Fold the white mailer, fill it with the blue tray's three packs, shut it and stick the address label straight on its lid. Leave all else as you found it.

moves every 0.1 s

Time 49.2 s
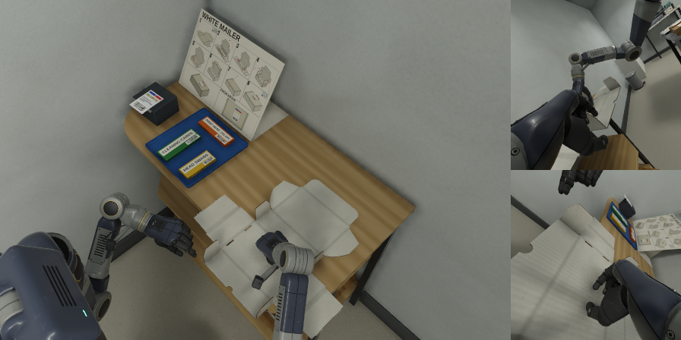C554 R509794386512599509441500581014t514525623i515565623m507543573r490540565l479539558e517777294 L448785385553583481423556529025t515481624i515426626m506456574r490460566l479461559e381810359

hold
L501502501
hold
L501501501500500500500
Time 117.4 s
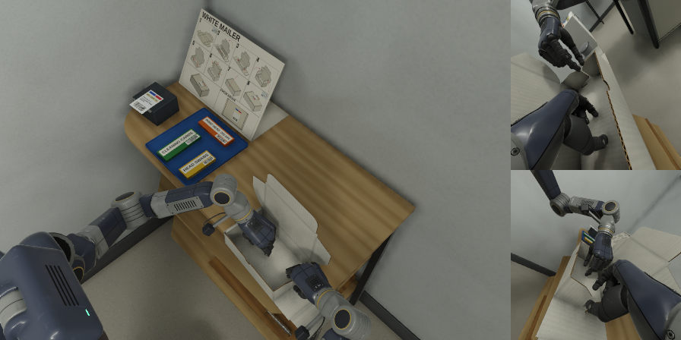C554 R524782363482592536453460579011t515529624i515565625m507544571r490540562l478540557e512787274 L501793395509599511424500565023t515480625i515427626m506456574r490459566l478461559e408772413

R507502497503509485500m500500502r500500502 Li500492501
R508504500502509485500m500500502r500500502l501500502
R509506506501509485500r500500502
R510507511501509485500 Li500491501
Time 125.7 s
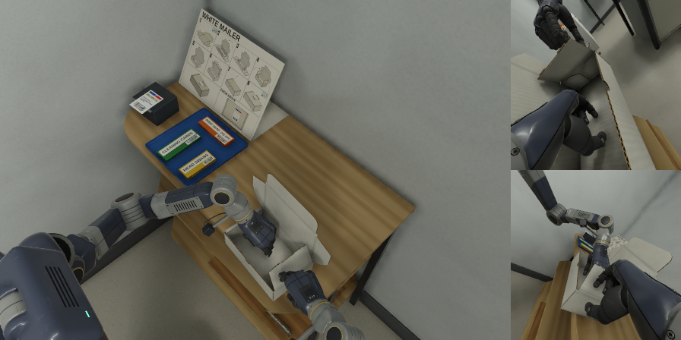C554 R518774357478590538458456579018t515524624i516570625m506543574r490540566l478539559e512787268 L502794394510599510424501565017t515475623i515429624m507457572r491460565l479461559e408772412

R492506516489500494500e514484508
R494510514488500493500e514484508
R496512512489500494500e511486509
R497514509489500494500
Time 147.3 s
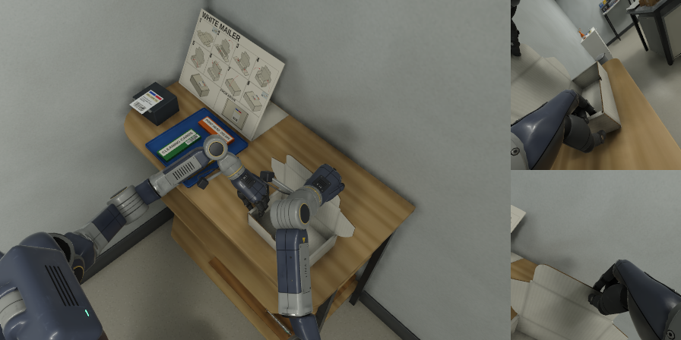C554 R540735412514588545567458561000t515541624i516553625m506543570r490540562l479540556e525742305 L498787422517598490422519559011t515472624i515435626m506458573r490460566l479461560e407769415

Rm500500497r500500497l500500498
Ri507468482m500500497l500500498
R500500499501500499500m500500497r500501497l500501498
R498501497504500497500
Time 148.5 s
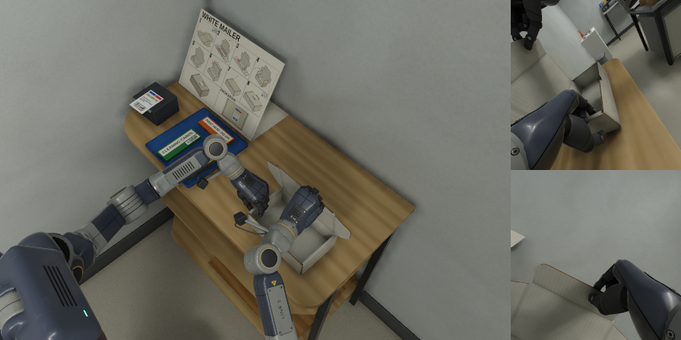C554 R532738404541558570544420540000t516542623i516553626m506545563r490542556l478542551e524765291 L498787422517598490422519559011t515472624i515435626m506457574r490460566l479461560e407768415

R495524494509500489500e484538485
R498527497509501490500e481538486
R500527499507501492500t503528486i507467481 Lm499498509
R502521502503500496500
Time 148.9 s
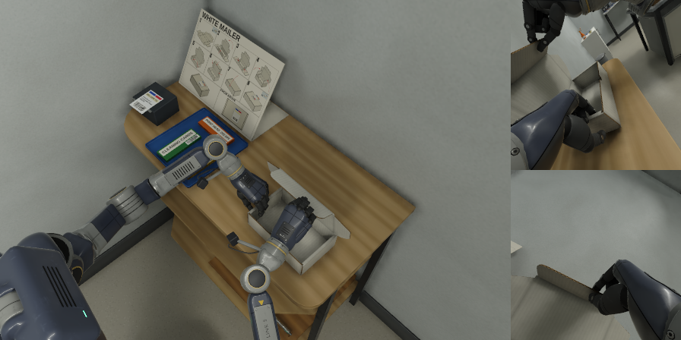C554 R529744401549539578530409527000t515542623i516553626m506545563r490543556l478542551e517780285 L498787422517598490422519559011t515472624i515435626m506457574r490460566l479461560e407768415

hold
Rt505531484
hold
Lm500498509
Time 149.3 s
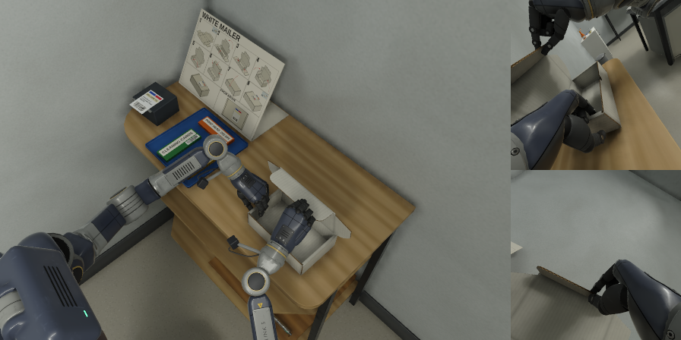C554 R529745401550538578529408526000t515540624i517552625m506545563r490543556l478542551e516782285 L498787422517598490422519559011t515472624i515435626m506457574r490460566l479461560e407768415

R503509502t503521491i504479490
R501515500t501505498i501495498
R500520499t500499500i500501500
R503522501t500498500i500502500
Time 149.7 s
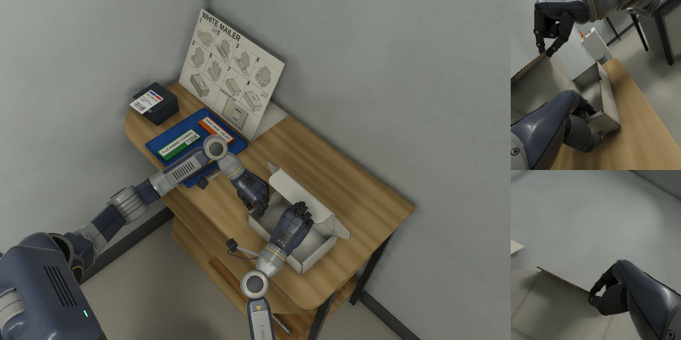C554 R528749400549538578529408526000t515539624i516555626m506545563r490543556l478542551e514785283 L498787422517598490422519559011t515472624i515435626m506457573r490460566l479461560e407768415

R506522504498501502500t500497500i500501499
R508520506496501503500t500495500i500501499m500500501r500500501l500500501
R510518508495500504500t500492500i499503498m500499505r500500503l501498503
R513517510495500505500t500492500m500497506r500499504l501497505
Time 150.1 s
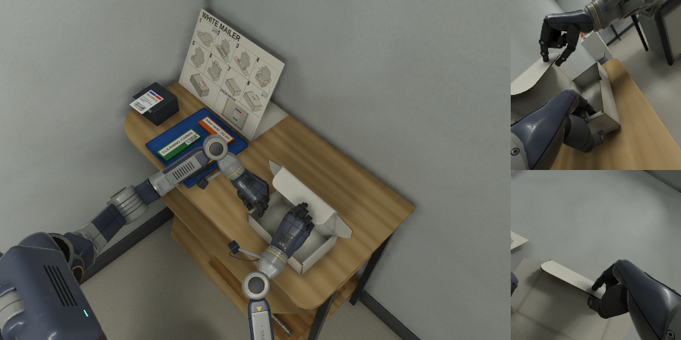C554 R529754402549541577530409529005t514535624i515564627m506545563r490542556l478542552e512786283 L498787422517598490422519559011t515472624i515435626m506457573r490460566l479461560e407768415

R514515510495501506500t501496500i500498497m500499504r500498507l500499503e507490505
R514514510495501506500i500495498m500498504l501498503e509488506
R511510508495501505500t500501500i500494498m500499504r499501503l501499503e507490506
R503501501t500501500i500494499r500500502
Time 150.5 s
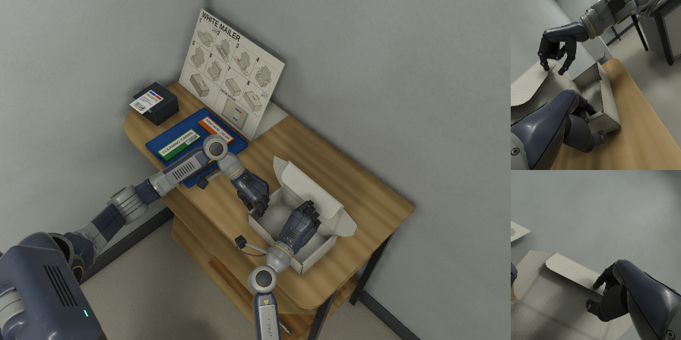C554 R533759405546548575537413534010t515529624i515567625m507542569r490540564l479539556e515782285 L498787422517598490422519559011t515472624i515435626m506457573r490460566l479461560e407768415

R496492494499500501500i501493499m500500502r500500502l500500502
R494486493501500499500m500501502
R495483495l500500501
R498480498499500501500i500497500l500500501
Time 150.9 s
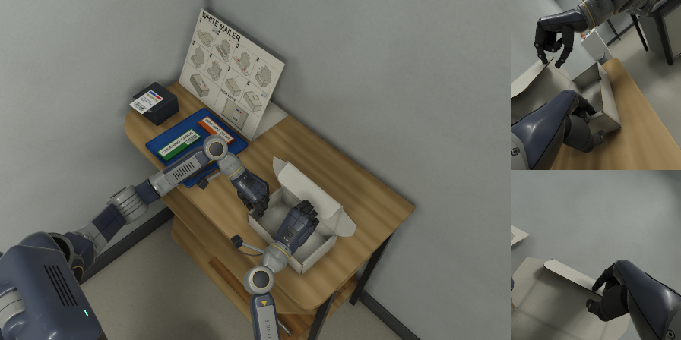C554 R531753403546549574537413534007t515530624i516562624m507542573r490541566l479539559e516781285 L498787422517598490422519559011t515472624i515435626m506457573r490460566l479461560e407768415

R499479499498500502500m500501501e513481506
R498480498498500503500i499499501e513479505
R495481495497500503500i499501501
R491482491496500504500i499502501
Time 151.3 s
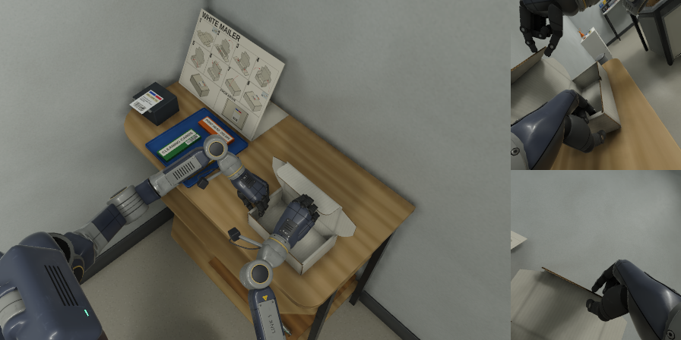C554 R530745402544552573540416536007t515530624i516560625m507543574r490541566l479539559e522772287 L498787422517598490422519559011t515472624i515435626m506457573r490460566l479461560e407768415

R490486490496500504500i500502500
R494493494i500502500
hold
hold
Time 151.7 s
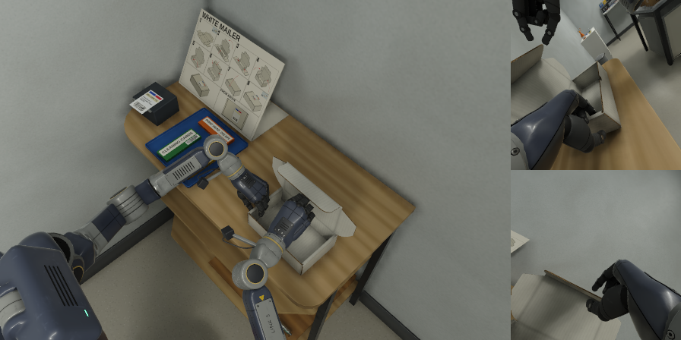C554 R526740398542557571543419540008t515530624i516563625m507543574r490541566l479539559e523769288 L498787422517598490422519559011t515472624i515435626m506457573r490460566l479461560e407768415

R506500485496495504500t500498500i500502500 L502510500t500501501i500498500
R511500470493490508500t500497500i500504500e511486458 L503505500t500510501i500490500
R513500463492488510500e511480448 L504500499499501503500t500518500i500481499
R511500463492488510500e508476447 L504495499t500523500i499477500
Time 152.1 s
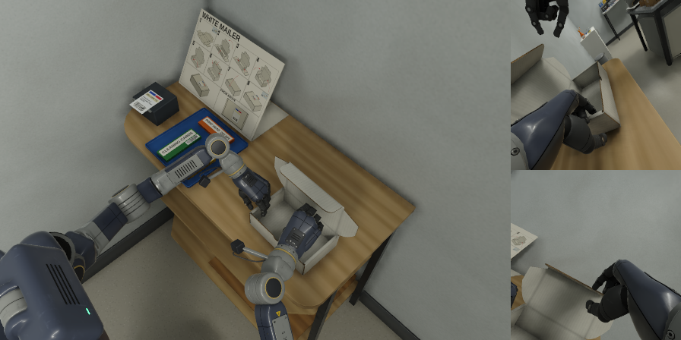C554 R529741388528566570545427552012t515528624i516566625m507543574r490541566l479539559e527764273 L499786422515598490422518560024t515481625i515426626m506456579r490460566l479461560e408767415

R509499463492487510500e503473448 L502484499501500503500m499498504e507484505
R508499463491487510500 L499471499503500503500i500492500m499500499e507477507
R508499464491488510500 L496466500503500503500m500502495e507476506
R510500467492489510500 L492470502503500503500m501502493e505478506
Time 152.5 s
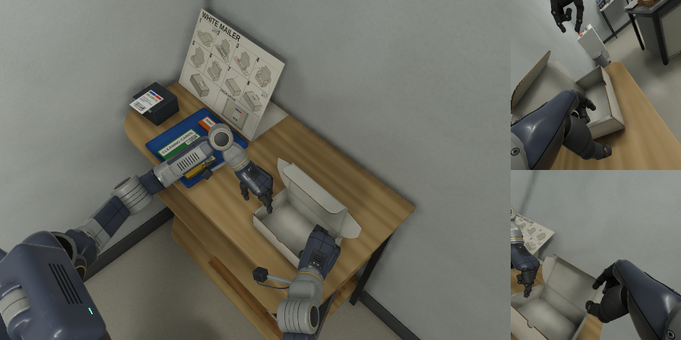C554 R533742372505577563543441568013t515527624i516567625m507543574r490541566l479539559e527752251 L499776422511599493421513560050t515497625i515410626m505456580r490460566l479461560e411759418

R514502475494492512500 L479482512504501501500m501501494
R518505483495495513500 L465493522505501498500
R521507493496498515500 L456499528506501497500
R523509500497502516500 L454500529506502497500
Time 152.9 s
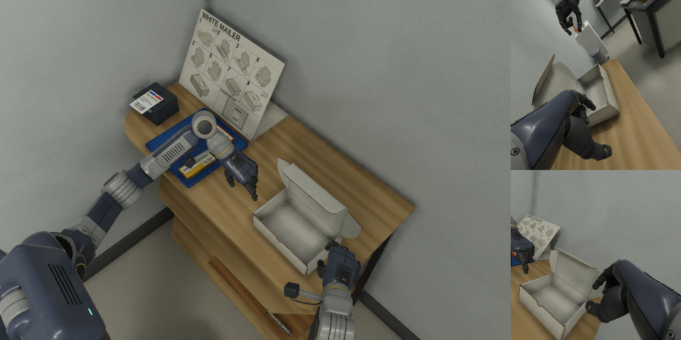C554 R541743364485581557548456576013t515527624i516567625m507543574r490541566l479539559e525751247 L486771431512599500422509562049t515497625i515409626m506457574r490460566l479461560e402758421

R526510503497504516500 L455501528506502497500e468504505
R528510504497505516500 L455500527506502497500
R528510504497505516500 L455500527506502498500
R527510504497505516500e506495516 L455500528506501498500
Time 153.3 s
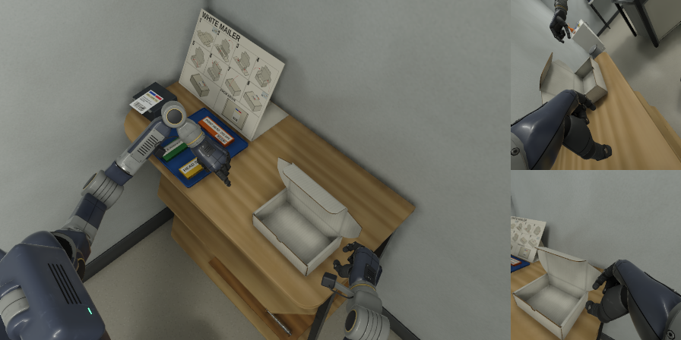C554 R552748366468577555562473574013t515527624i516567625m507543574r490541566l479539559e527751253 L467771444517598509424507565049t515497625i515409626m506457574r490460566l479461560e387761422

R528510503497505516500 L455500528506501497500
R528511503497506516500 L455500527506502497500
R528511504497506516500 L455500528506502497500e475497499
R525509503497505514500 L455500528506501497500e475495499
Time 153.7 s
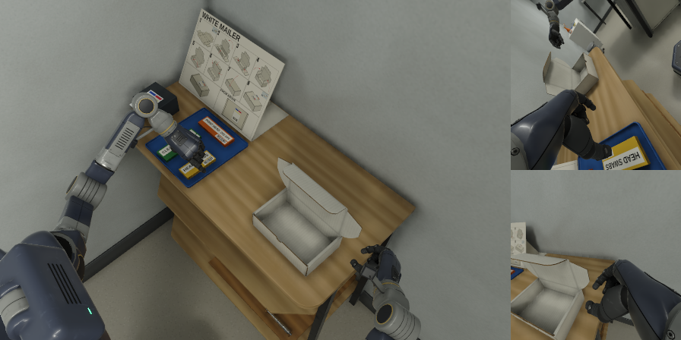C554 R564753368454570554572493569013t515527624i516567625m507543574r490541566l479539559e530749261 L447771457522596518426505567049t515497625i515409626m506457574r490460566l479461560e375761421

R515505501499503508500 L455500528506501497500
R504501500500501503500 L455500527506502498500
R499500499 L456501526506502498500
L460503524506501497500
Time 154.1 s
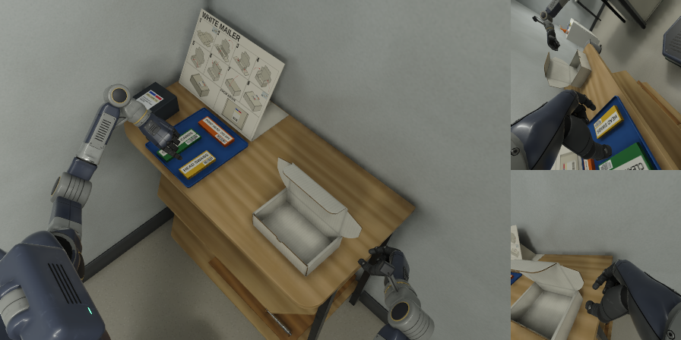C554 R568754368450567555574500568013t515527624i516567625m507543574r490541566l479539559e530748264 L428771470527593526428502569049t515497625i515409626m506457574r490460566l479461560e366760420

L473512517
L486520508502500500500
L495515502
hold
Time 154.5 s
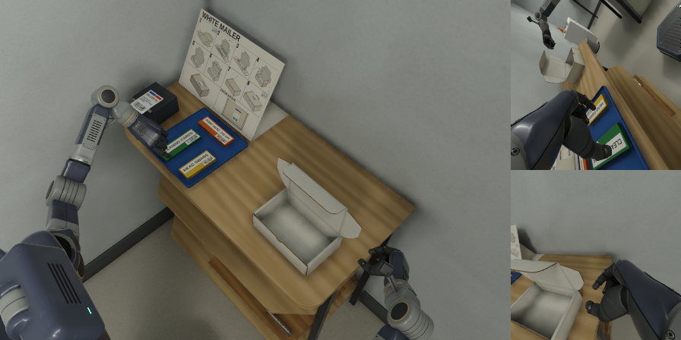C554 R568754368450567555574500568013t515527624i516567625m507543574r490541566l479539559e530748264 L420777475528591529428500570049t515497625i515409626m506457574r490460566l479461560e363762418

hold
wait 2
R499499499
R499499498 L499499499
hold
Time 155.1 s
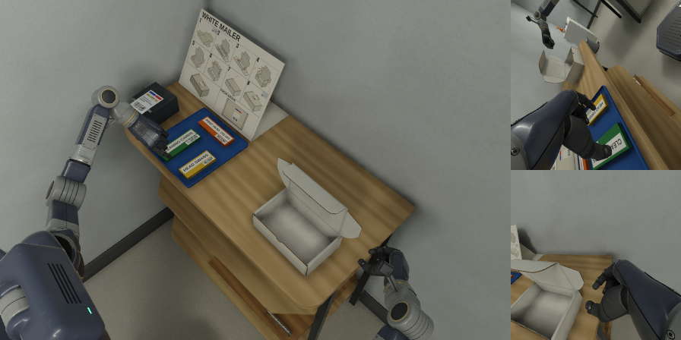C554 R568754368450567555574500568013t515527624i516567625m507543574r490541566l479539559e530748264 L420777475528591529428500570049t515497625i515409626m506457574r490460566l479461560e363762418

hold
R499499499
hold
B503502500
B512506500
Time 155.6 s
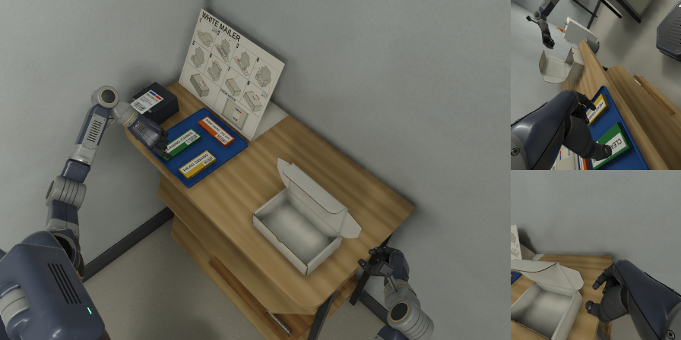C554 R568753368450567555574500568013t515527624i516567625m507543574r490541566l479539559e530748264 L420777475528591529428500570049t515497625i515409626m506457574r490460566l479461560e363762419

B523510500
B528512500
B524511500
hold
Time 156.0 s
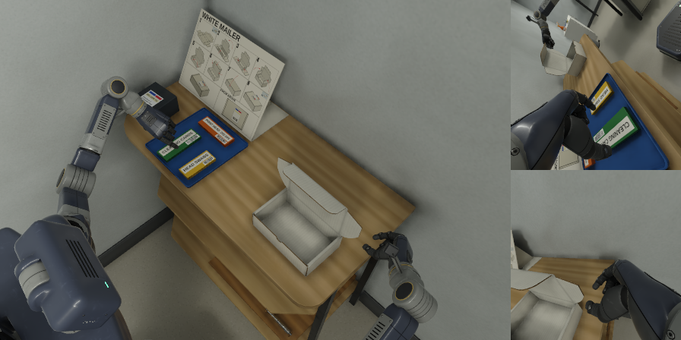C554 R573755381450567554574501568013t515527624i516567625m507543574r490541566l479539559e535748275 L425778487528592529428500570049t515497625i515409626m506457574r490460566l479461560e368761430

hold
hold
hold
hold
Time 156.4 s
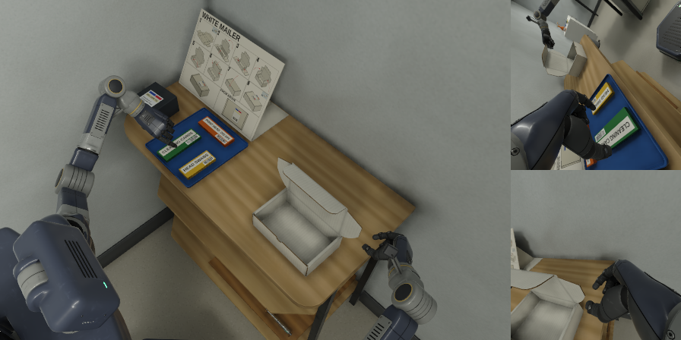C554 R572753378450567555574499568013t515527624i516567625m507543574r490541566l479539559e535748274 L424776485528591530428500570049t515497625i515409626m506457574r490460566l479461560e367762429

hold
hold
hold
hold
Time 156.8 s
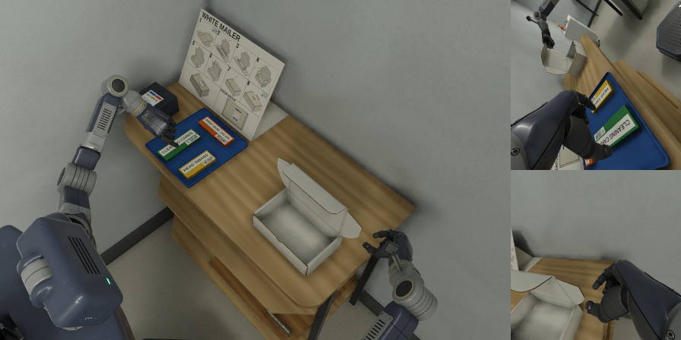C554 R573754380450567555574500568013t515527624i516567625m507543574r490541566l479539559e535748275 L425777486528592529428500570049t515497625i515409626m506457574r490460566l479461560e368762430

hold
L505510505t500503500i500497500
L510519510500501500500
L511522510
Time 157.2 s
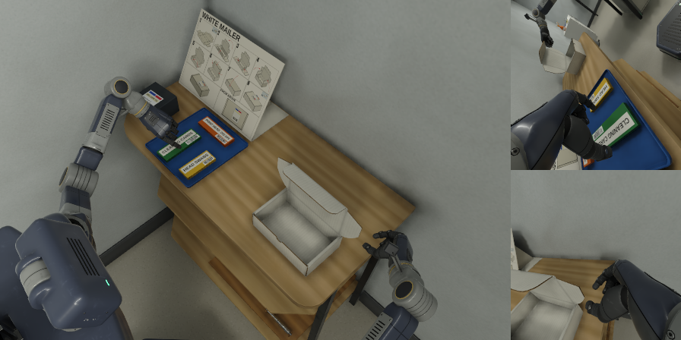C554 R573753379450567555574500568013t515527624i516567625m507543574r490541566l479539559e535748275 L426780488528591529429500570052t515499625i515408626m506457574r490460566l479461560e370762430

L508521508
L504520504
L501518500
L499515499
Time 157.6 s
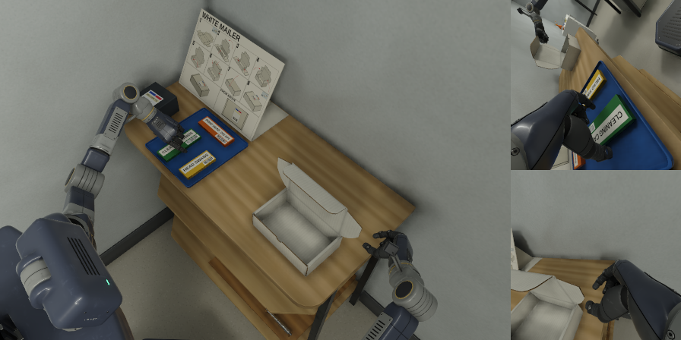C554 R573754379450567555574500568013t515527624i516567625m507543574r490541566l479539559e535748275 L429790491528592529429500570054t515500625i515407626m506457574r490460566l479461560e373764430

L499510499
L499505499
hold
Li500501500
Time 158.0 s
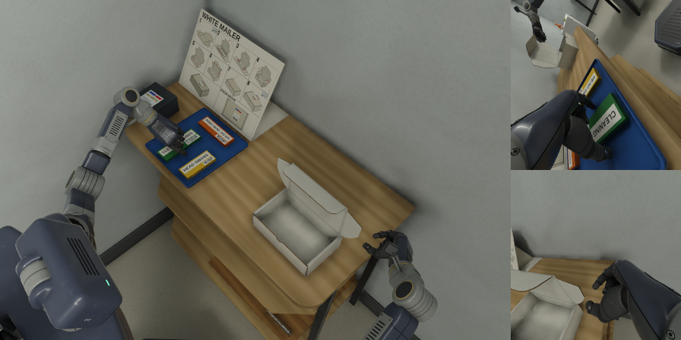C554 R573754379450567555574500568013t515527624i516567625m507543574r490541566l479539559e535748275 L429793491529591529429500570054t514500625i515406625m506457574r490460566l479461560e373766429

Lt501495501i501506501m500500499r500500499l500500499
Lt501489501i501511501m500500497r500500497l500500497
Lt501485501i501515501l501500497
Lt501488500m500500497r500500497
Lt501490499i501510499m500500497r500500497l501499497
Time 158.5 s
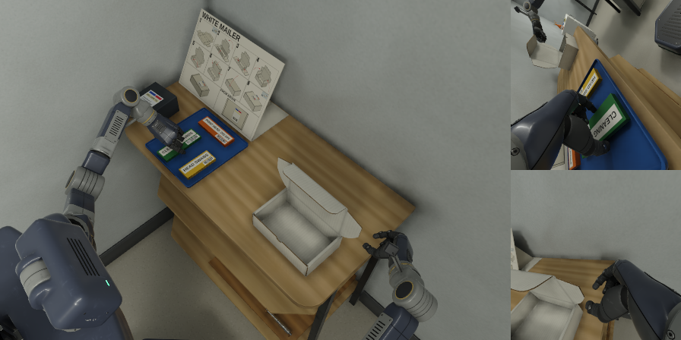C554 R573754379450567555574500568013t515527624i516567625m507543574r490541566l479539559e535748275 L429793491529591529429500570037t514489626i515418626m506457571r490460563l479461557e373766429

Lt501491499i501510499m500500497
Lt501489498i501513498m500500497r500500497l500500498
Lt501486498i501514498m500500497r500500497l500500498
Lt502485498i502516498m500500497l500500498
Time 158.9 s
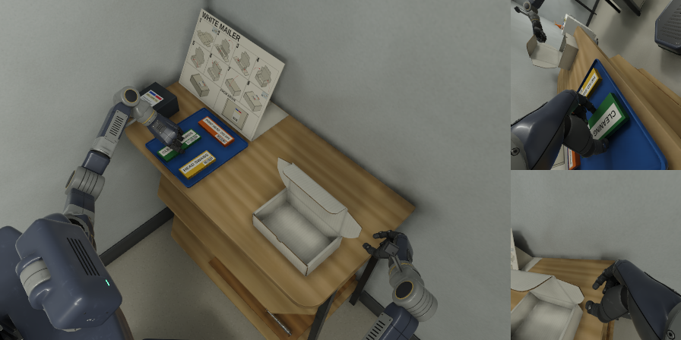C554 R573754379450567555574500568013t515527624i516567625m507543574r490541566l479539559e535748275 L429793491529591529429500570033t514486625i515420626m506456567r490460560l479461554e373766429

Li502516498m500500497r500499497l500499498
Lt502485498m500500497
hold
L499500499m500499498r500499499l500499499
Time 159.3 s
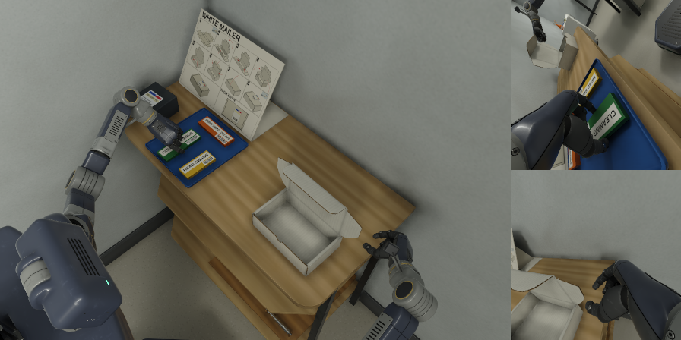C554 R573754379450567555574500568013t515527624i516567625m507543574r490541566l479539559e535748275 L429793491529591529429500570032t514486625i515420626m506456564r490459557l479460552e373766429

L499497499
L500491499
L500482499t501485498m500499500r499499499l500499499
L500473499
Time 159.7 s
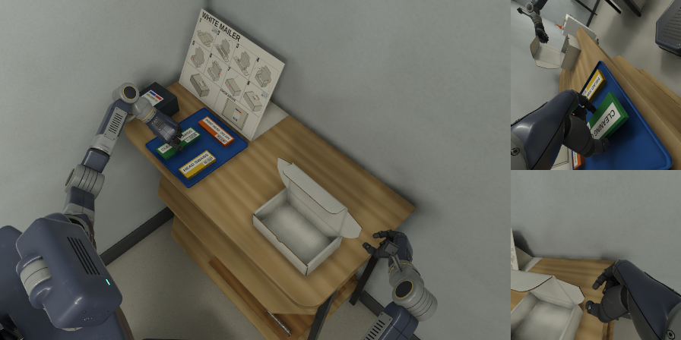C554 R573754379450567555574500568013t515527624i516567625m507543574r490541566l479539559e535748275 L429788491528591529429500570033t515486625i515420626m506455563r490458556l478458551e373764430

L500470499
L500480499
Le500494502
L499499499
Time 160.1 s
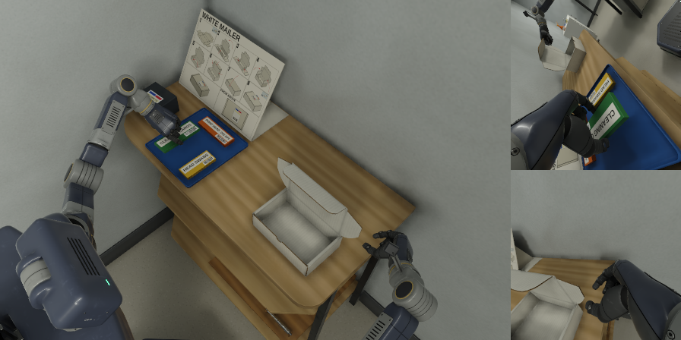C554 R573754379450567555574500568013t515527624i516567625m507543574r490541566l479539559e535748275 L429782491528591529429500570033t515486625i515420626m506455563r490458556l478458551e373760432

hold
L500497497
L502485490500499500500
L507473482500496500500
